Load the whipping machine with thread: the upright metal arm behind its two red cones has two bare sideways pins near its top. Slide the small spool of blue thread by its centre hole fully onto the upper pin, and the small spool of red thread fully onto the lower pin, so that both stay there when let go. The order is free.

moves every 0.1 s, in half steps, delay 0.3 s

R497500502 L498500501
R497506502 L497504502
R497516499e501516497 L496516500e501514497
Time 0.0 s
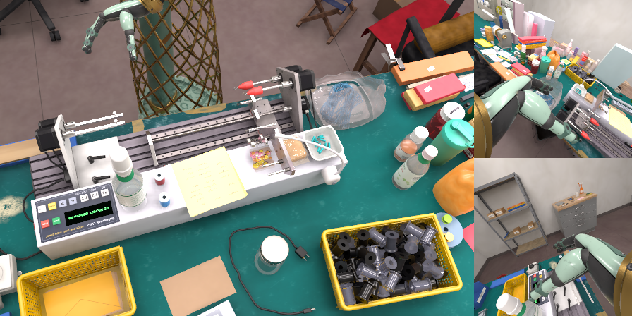C564 R449684395484549414404514526080t513490603i518589604m503590605e489634472 L558702496459551425409474532081t513510603i518411604m503411605e551666592

R497530499e497532499 L497530499e501530497
R498544501e502542499 L497542499e502540496
R497552502e510548494 L498552501e505546497
R497550502e509546495 L498550501e503544498
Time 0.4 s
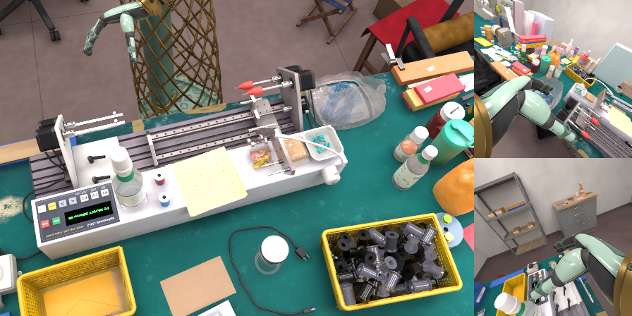C564 R449687395484549414404514526080t513490603i518589604m503590605e490635472 L558705497459551425409473532081t513510603i518411604m503411605e551667592

R498542501e501542497 L498542501e501540497
R498540501e499540498 L497540502e501538497
R496542500e501540497 L496540500e502540496
R496540500e501542497 L496538500e502540496
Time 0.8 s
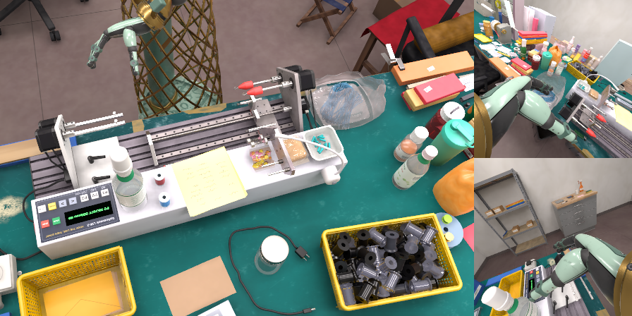C564 R449698395484549414404514526080t513490603i518589604m503590605e491645472 L558715496459551425409473532081t513510603i518411604m503411605e551677591

R498540501e502542499 L498540501e501538497
R498538501e500540500 L498538501e501538497
R497530502e493536504 L498528501e499534498
R497516502e491522505 L498514501e499520498
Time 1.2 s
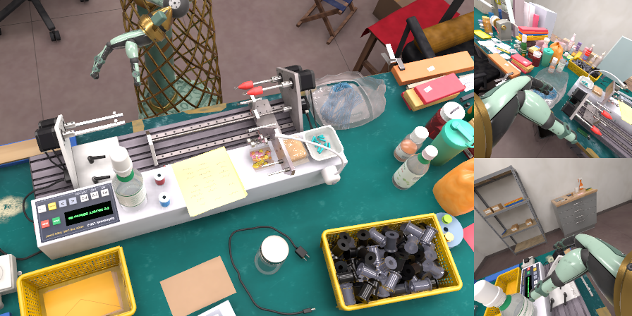C564 R449707395484549414404514526080t513490603i518589604m503590605e490654471 L558724496459551425409473532081t513510603i518411604m503411605e551686591

hold
R497500499 L496500500
hold
hold
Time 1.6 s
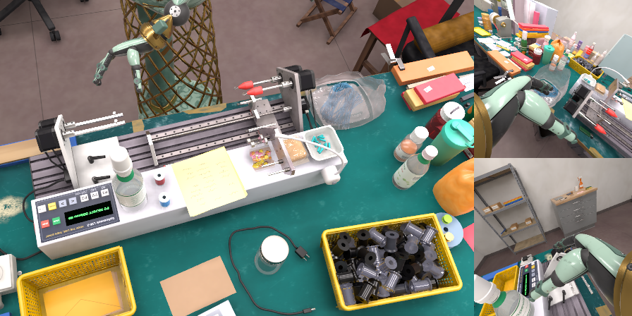C564 R449712396484549414404514526080t513490603i518589604m503590605e489661473 L558729496459551425409473532081t513510603i518411604m503411605e551693592

R497502499503498505500t500501501i500499501m500498500
R495502499505496513500t500510501i500490501m500490500
R492502498507496519500t500511501i500488501m500488500
R491502496510498524500t500514501i500489500m500488500
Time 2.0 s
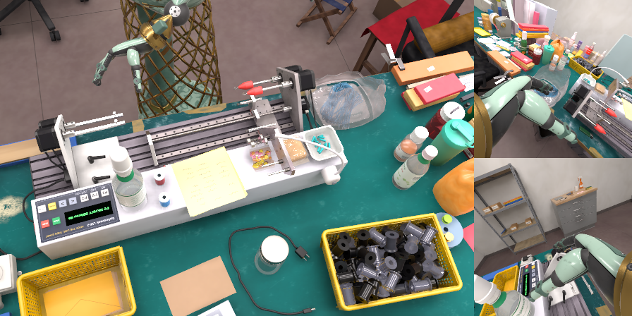C564 R449712395484549414404514525080t513490603i518589604m503590605e489661472 L558729496459551425409474532081t513510603i518411604m503411605e551693591

R491502496513500530500t500512500i500490499m500488500 L498500501
R491502496514500531500t500511500i500490500m500488500
R489500497514500531500t500511500i500493500m500496500
R489500497515500533500t500502500i500497500m500498500
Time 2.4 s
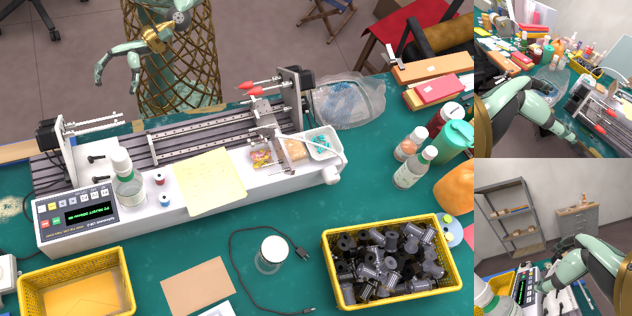C564 R447712395478552418403496524061t513502605i518576605m503577605e493664470 L558729496459551425409473532081t513510603i518411604m503411605e551693591

R493500495515496533500t500509499i500494499m500496499
R496502493515492530500t502522495i500484497m500490498
R499502491515490530500t500504500i500497500m500498500
R500502488515488530500t500493501i500504501e527530487
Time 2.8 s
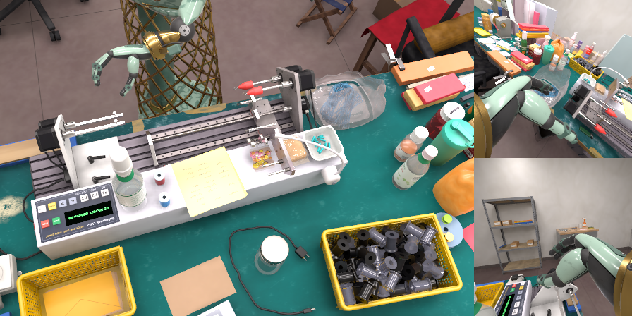C564 R445712394464554424407469521044t513512605i518568605m503570605e498668466 L558729496459551425409473532081t513510603i518411604m503411605e551693592

R500502488516488528500e525530488
R502504487516486528500e520528491
R504504486514486529500e517526490
R502504487514486529500i500501500
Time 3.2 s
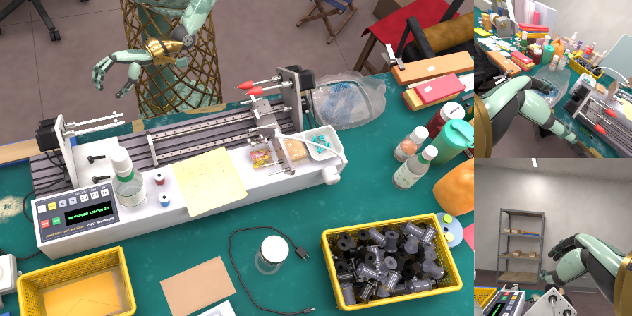C564 R445712391458554427416446509034t513517604i518564605m503566605e503674463 L558729496459551425409474532081t513510603i518411604m503411605e551693592

R504504486516484528500
R506506487516484528500
R506506487514484529500
R508506486514482529500
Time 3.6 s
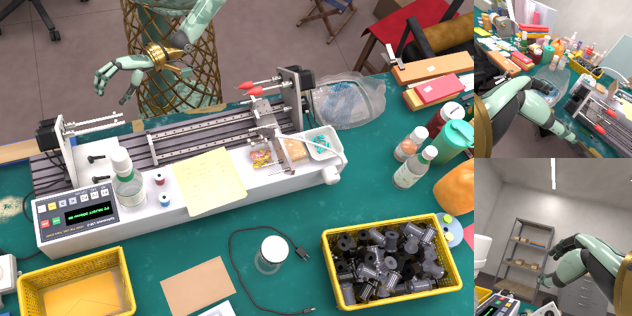C564 R446713388454553429430429492041t513512605i518566605m503567605e507679460 L558729496459551425409474532081t513510603i518411604m503411605e551693592

R508508486516482528500
R508508486515482526500
R510510485513482527500
R511510487513480527500
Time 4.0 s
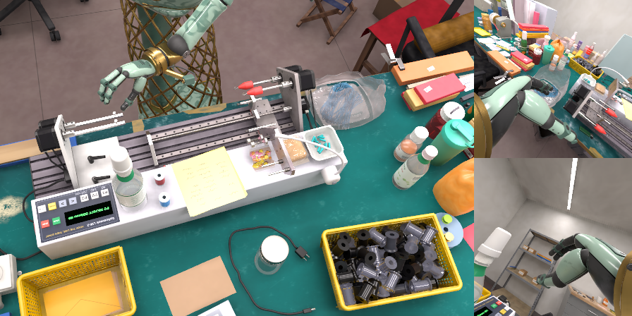C564 R449714385451551429450417475042t513512605i518567605m503567605e508683458 L558729496459551425409473532081t513510603i518411604m503411605e551693592

R511512487515480526500
R513512486515480526500
R514512487512480525500
R514514487512478525500
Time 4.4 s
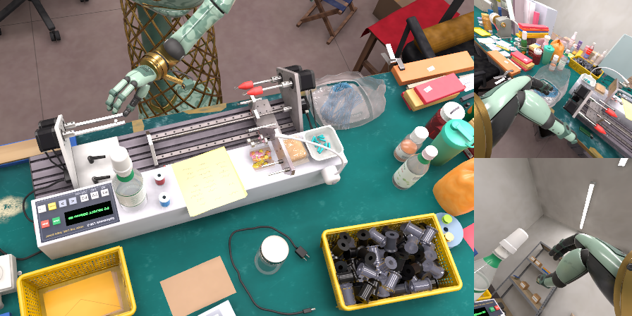C564 R451717381451549428473413459042t513512605i518567605m503567605e509686454 L558729496459551425409473532081t513510603i518411604m503411605e551693592

R514516487514478524500
R515518489514478524500
R515520489514478524500
R515520489514478524500
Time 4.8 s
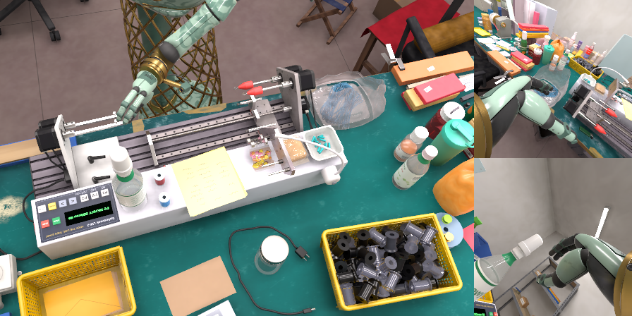C564 R455720378453547425498415448042t513512605i518567605m503567605e508688451 L558729496459551425409473532081t513510603i518411604m503411605e551693592

R516520491516476523500
R514522492515476521500
R514524492515476521500
R514524492515476521500
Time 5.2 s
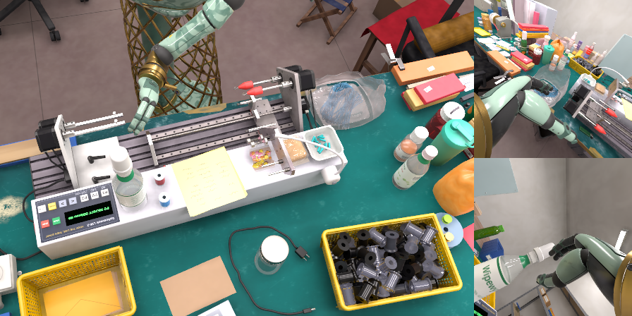C564 R459724375457547423523423440042t513512605i518567605m503567605e507691447 L558729496459551425409473532081t513510603i518411604m503411605e551693592

R515526494515476521500
R514526496515476521500
R512528497515476521500
R512528497517474520500
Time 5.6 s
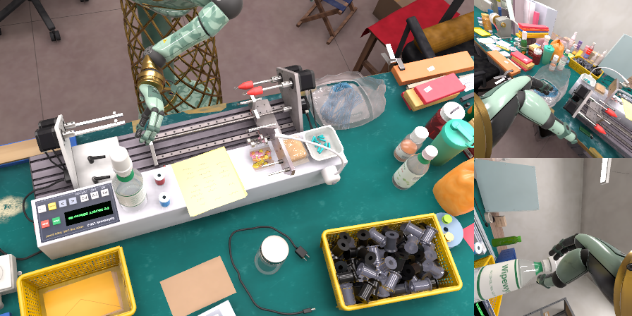C564 R463730373463550421546437438042t513512605i518567605m503567605e506694443 L558729496459551425409473532081t513510603i518411604m503411605e551693592

R512530497517474520500
R512532497516476519500
R511532498517476518500
R509532499518474519500
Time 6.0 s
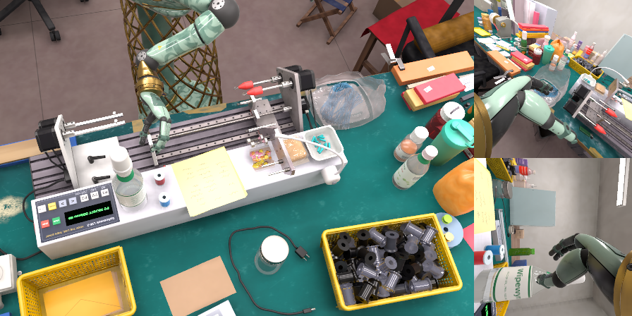C564 R466736371470554421567454442042t513512605i518567605m503567605e504698440 L558729496459551425409473532081t513510603i518411604m503411605e551693592

R508534502518474519500
R506534503519476517500e497526490
R506534503521476516500
R506534503519476517500
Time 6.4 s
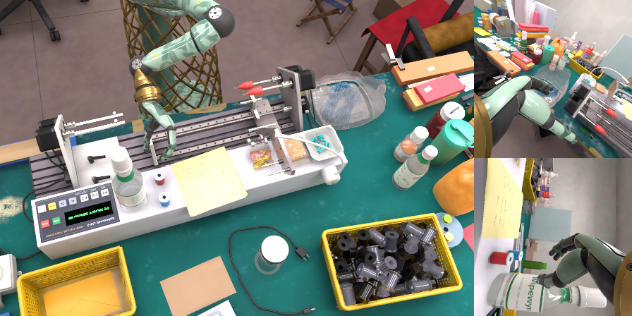C564 R469744371476560424583472452042t513512605i518567605m503567605e502702436 L558729496459551425409473532081t513510603i518411604m503411605e551693592

R502534503518478515500
R500530504517480513500
R500522504515484510500
R500516504511490507500
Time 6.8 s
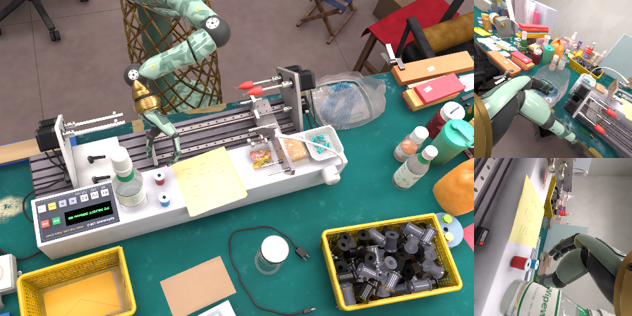C564 R471752371481569430593490466042t513512605i518567605m503567605e500708434 L558729496459551425409473532081t513510603i518411604m503411605e551693592

hold
R499500503501498502500
hold
hold
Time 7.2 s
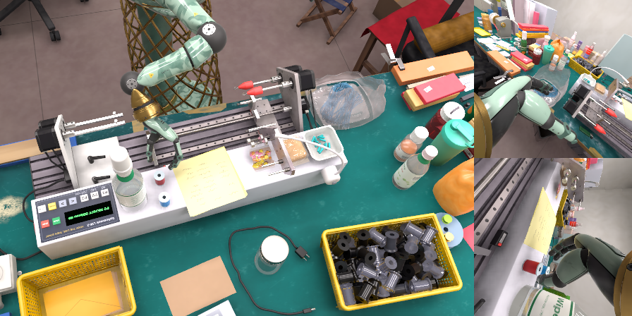C564 R471757372483574435597500475042t513512605i518567605m503567605e498710431 L558729496459551425409474532081t513510603i518411604m503411605e551693592

R499500503
hold
R500504500499500498500t500504500i500498500m500499500
R499514494t500509499i500495500m500497500
R496524486t500504500i500498500m500499500
R493528481t500499500
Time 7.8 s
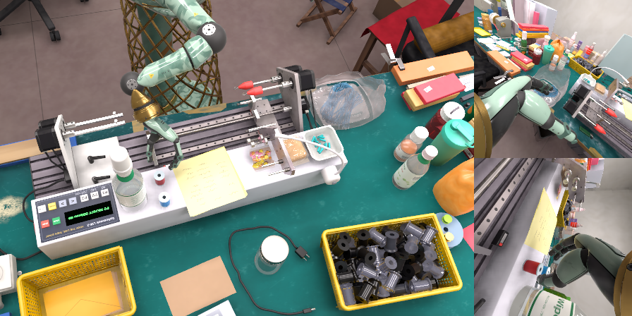C564 R471757372483574435597501476042t513512605i518567605m503567605e498711431 L558729496459551425409474532081t513510603i518411604m503411605e551693592

R494528482i500502500
R495522487
R496512493t500498500
hold
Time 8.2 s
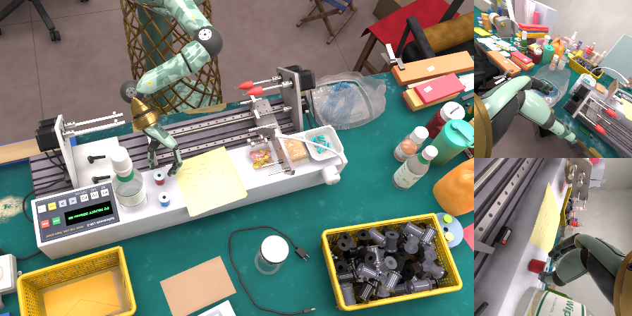C564 R471762368484574435597500476035t513517605i518564605m503565605e495713430 L558729496459551425409473532081t513510603i518411604m503411605e551693592

hold
hold
hold
hold
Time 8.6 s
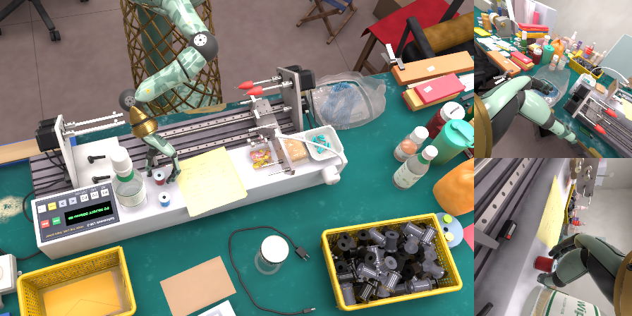C564 R470766366484574435597500476039t513514605i518565605m503565605e494715428 L558729496459551425409473532081t513510603i518411604m503411605e551693592

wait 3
Rt500506500i500495500m500495500
hold
Ri500495500m500495500
Rt500505500i500495500m500495500
Rt500505500i500495500m500495500
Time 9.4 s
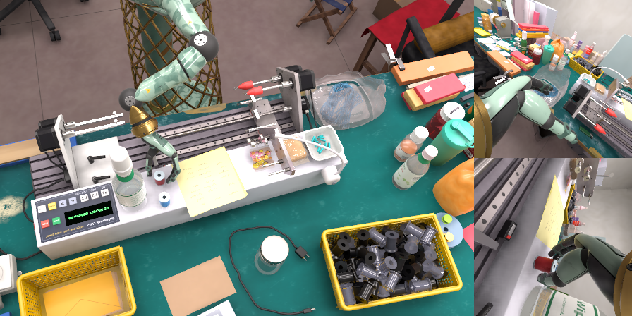C564 R470766366484574435597500476034t513516605i518563605m503563605e494715428 L558729496459551425409473532081t513510603i518411604m503411605e551693592

R498498504t500505500i500495500m500495500
Rt500502500i500495500m500495500
Rt500504499i500497500m500499500
Rt501511497i500494498m500498499
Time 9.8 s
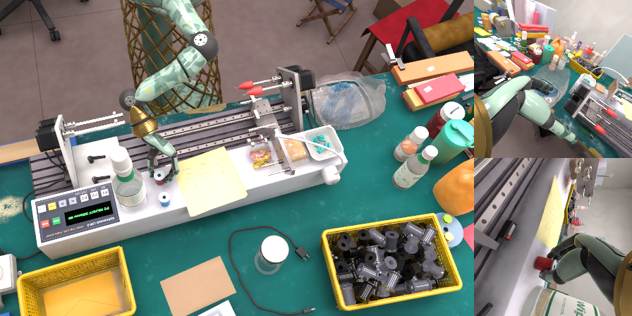C564 R470766366484574435597500476023t513521605i518557605m503558605e494715428 L558729496459551425409473532081t513510603i518411604m503411605e551693592

Rt501518495i499492497m500497498
R501494502501500497500t501517495i499490497m500495498
R502484503503500494500t501517495i499489497m500494498
R504476502505500488500
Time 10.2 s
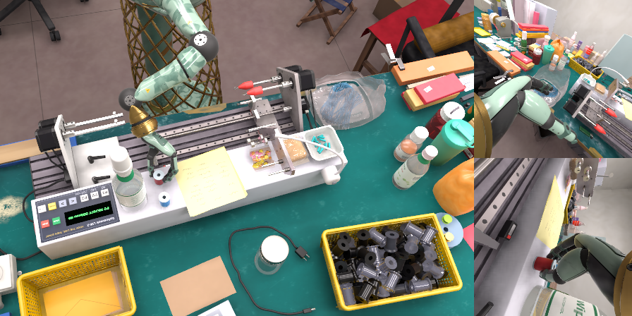C564 R470765366484574435597500476021t513522605i518556606m503557606e494715428 L558729496459551425409473532081t513510603i518411604m503411605e551693592

R508472502506502483500i500488496
R517474502510502478500
R524478502512502472500
R529480502512502470500
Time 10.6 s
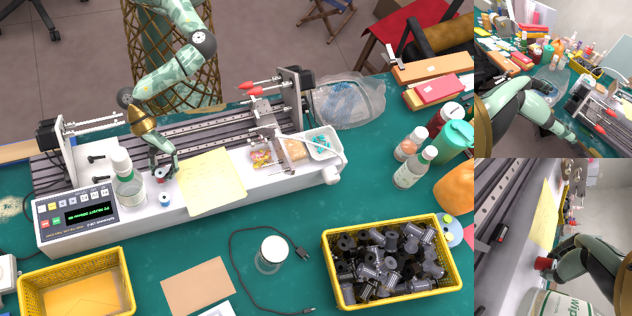C564 R471762366489577437597494475020t513523604i517556605m503556605e493713428 L558729496459551425409473532081t513510603i518411604m503411605e551693592

R531484501512502470500
R532490500512502470500
R533492501513502467500
R533494501513502467500
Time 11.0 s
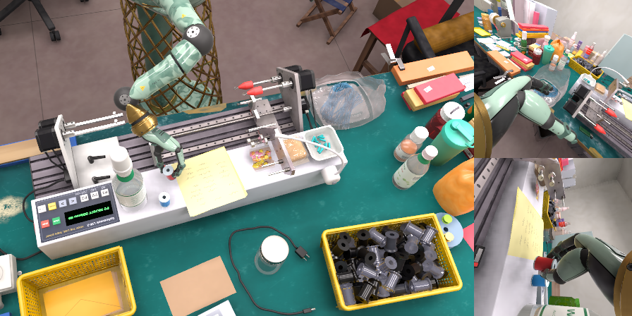C564 R477757366505583445593476472020t512523604i518555605m503556605e490708427 L558729496459551425409473532081t513510603i518411604m503411605e551693592

R533494501514502469500
R533496501514502469500
R534498503512502470500
R534498503512502470500
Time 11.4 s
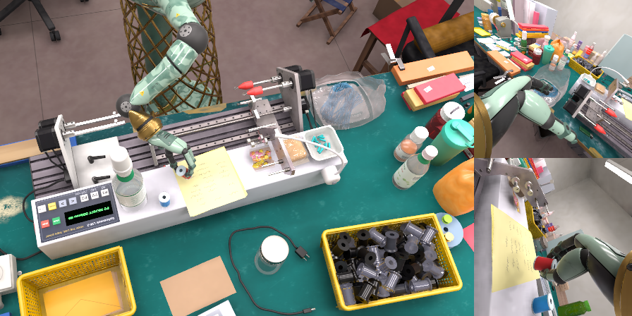C564 R486756366525585454584457467020t512523604i518555605m503556605e487705425 L558729496459551425409473532081t513510603i518411604m503411605e551693592

R536498502513502467500
R535498500513502467500
R535498500512502470500
R534498503512502470500
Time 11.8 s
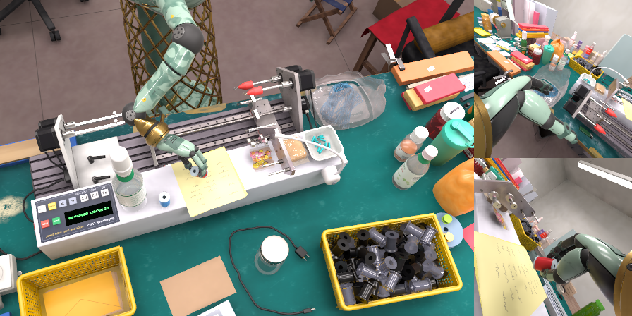C564 R494756366545581462571442461020t512523604i518555605m503556605e485705424 L558729496459551425409473532081t513510603i518411604m503411605e551693592

R537500504514502469500
R537500504514502469500
R537500504514502469500
R540502505512502470500
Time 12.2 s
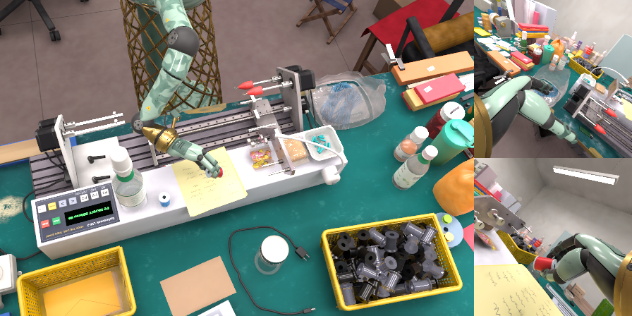C564 R503755366563571469555431453020t512523604i518555605m503556605e482706423 L558729496459551425409474532081t513510603i518411604m503411605e551693592

R541502506512502470500
R539502507513500471500
R538504510511500475500
R532504511507502480500t503517495i499489497
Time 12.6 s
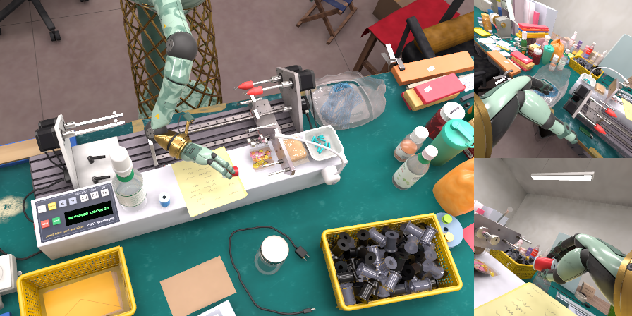C564 R513756366578557474536425445020t512523604i518555605m503556605e481710423 L558729496459551425409473532081t513510603i518411604m503411605e551693592

R527504510505502485500
R517502509505500493500
R506500506
hold
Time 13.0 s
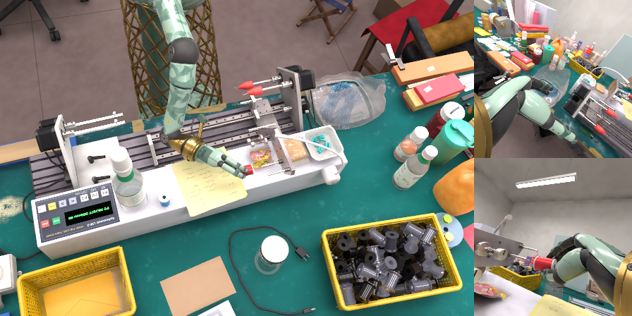C564 R521756367587544477522424439020t513523604i518555605m503556605e482715423 L558729496459551425409473532081t513510603i518411604m503411605e551693592

hold
hold
R502498503499498498500
R506500506500496496500
R507500505500494496500
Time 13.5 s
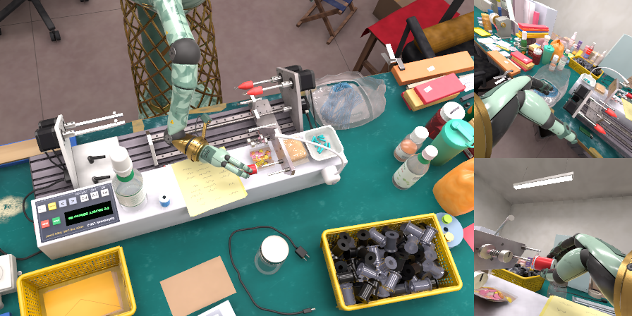C564 R523757368588543478521425437020t513523605i517556605m503556605e483716423 L558729496459551425409474532081t513510603i518411604m503411605e551693592

R506498503500494496500
R506498506
R509498507
R511498507
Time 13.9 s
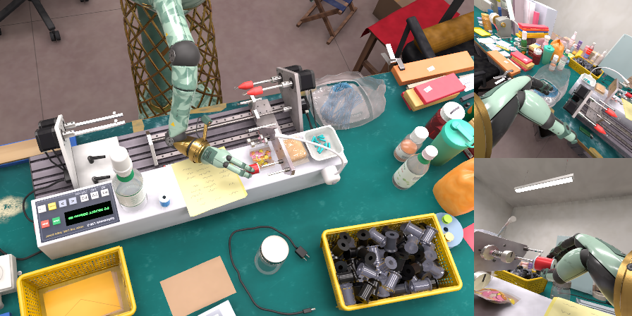C564 R525757368590540481521424438020t513523605i517556605m503556605e483718423 L558729496459551425409473532081t513510603i518411604m503411605e551693592

R510498508
R510498508
R510498508
R510498508
